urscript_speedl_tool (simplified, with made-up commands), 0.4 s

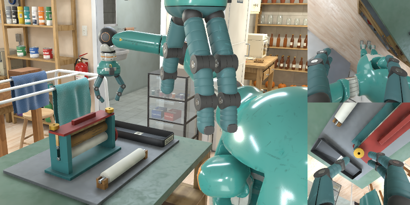R -169 323 1216, 0 100 0, -95 0 -32, 43, tips 0 -31 145, 12 30 146, -12 30 147. L 40 91 349, 0 100 0, -27 0 96, 126, tips 0 75 145, 12 -74 147, -12 -74 147. Base. Camera 1416, 0 27 96, 100 -1 0

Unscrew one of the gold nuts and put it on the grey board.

right: speedl(in_tool([-0.002, -0.002, 0.008, 0.00, 0.00, 0.01]), a=5)
right: rq_move(166)
right: set_thumb([0.000, 0.000, 0.000])
right: set_index([0.000, 0.000, 0.000])
right: set_middle([0.000, 0.000, 0.000])
left: speedl(in_tool([0.000, 0.000, 0.000, 0.00, 0.00, 0.00]), a=5)
left: rq_move(0)
left: set_thumb([0.000, 0.000, 0.000])
left: set_index([0.000, 0.000, 0.000])
left: set_middle([0.000, 0.000, 0.000])
set_base([0.000, 0.000, 0.000])
